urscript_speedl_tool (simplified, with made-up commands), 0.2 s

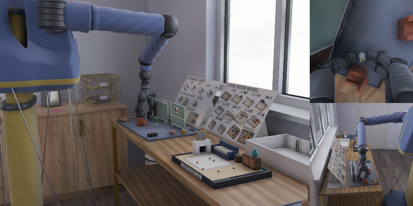R -69 475 2162, -2 100 -2, -67 -3 -74, 31, tips 0 -27 176, 15 26 178, -15 26 178. Base. Camera 508, 0 18 98, 100 2 0

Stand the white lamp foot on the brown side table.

speedl(in_tool([0.001, -0.002, 0.023, 0.00, 0.00, 0.00]), a=5)
rq_move(204)
set_thumb([0.000, 0.000, 0.000])
set_index([0.000, 0.000, 0.000])
set_middle([0.000, 0.000, 0.000])
set_base([0.000, 0.000, 0.00])
